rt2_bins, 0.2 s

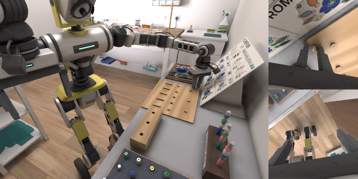R 352 -247 238, 0 0 -100, 0 -100 0, 110. L 453 460 25, 0 0 -100, -46 -89 0, 22. Base. Camera 705 -268 457, -61 57 -56, 68 73 0

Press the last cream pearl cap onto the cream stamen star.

0 128 128 128 128 128 128 0 128 128 128 128 128 128 255 128 128 128
